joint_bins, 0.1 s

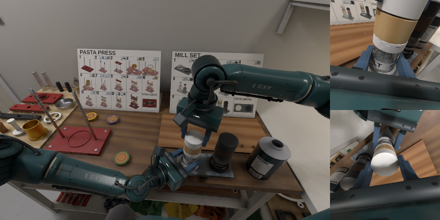R joints 84 51 -78 125 -89 98 116, 364 -180 152, 0 0 -100, 68 73 0, 55. L joints 75 9 -123 104 -48 -39 -56, 363 -182 55, 34 -92 -18, -94 -35 0, 51. Torso joints 340. Base. Camera 111 -22 498, 74 -20 -64, -26 -97 0

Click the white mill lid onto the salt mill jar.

127 128 127 128 127 127 128 106 128 128 128 128 128 128 128 96 128 128 128 128
